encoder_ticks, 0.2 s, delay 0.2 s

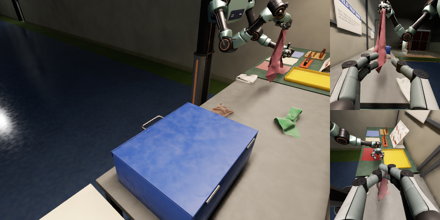R joints 30 15 114 80 -104 45, 493 -95 1257, 11 86 -50, 99 -6 11, 0, tips 0 -4 145, 12 -5 143, -12 2 147. L joints 17 18 54 114 -103 -16, 473 169 1031, 0 -98 17, -100 0 0, 28, tips 0 23 146, 12 -22 147, -12 -22 147. Torso joints 849. Base. Camera 810 -1548 1458, -57 63 -54, 74 67 0
2384,2223,3340,2960,869,2563,0,0,-4,145,12,-5,143,-12,2,147,2237,2250,2663,3348,871,1864,28,0,23,146,12,-22,147,-12,-22,147,849,0,0,2048

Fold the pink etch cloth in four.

2378,2241,3346,2979,881,2565,0,0,25,125,12,-20,133,-12,-24,131,2226,2249,2686,3348,880,1872,28,0,24,146,12,-22,147,-12,-22,147,849,-12,-26,2050
